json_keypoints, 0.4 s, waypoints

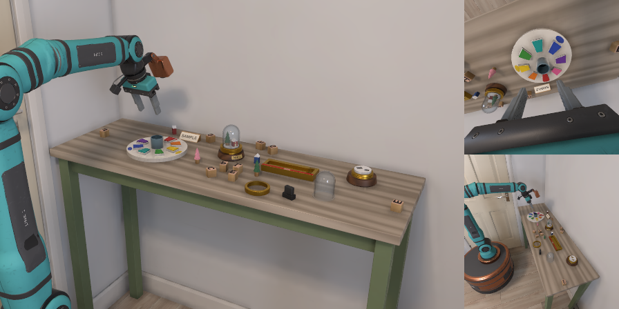R 660 0 164, 39 -7 -92, 17 99 0, 59. Camera -723 -836 662, 86 34 -38, 37 -93 1
{"arm": {"points": [613.4, 8.3, 274.5, 652.9, -39.2, 164.3, 666.6, 38.9, 164.0]}}

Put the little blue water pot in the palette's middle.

{"done": true}
